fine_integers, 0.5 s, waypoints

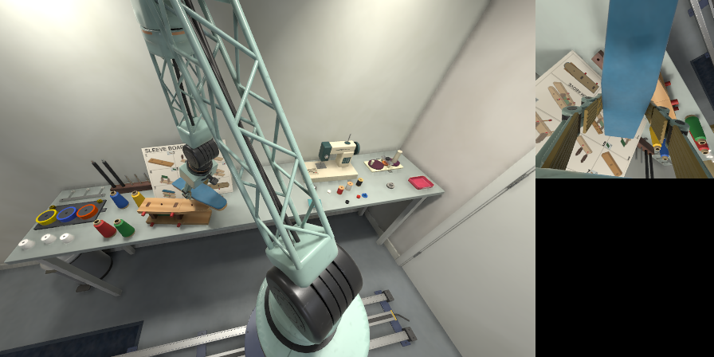R 662 -113 197, 48 -2 -88, -3 100 -4, 88. Base. Camera 30 145 850, 44 -56 -70, -79 -61 0
66245,-11266,19652,-566,26395,-410,8847,0,0,0

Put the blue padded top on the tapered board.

74305,-1177,17712,-7037,24596,2227,7824,-2,-9,0
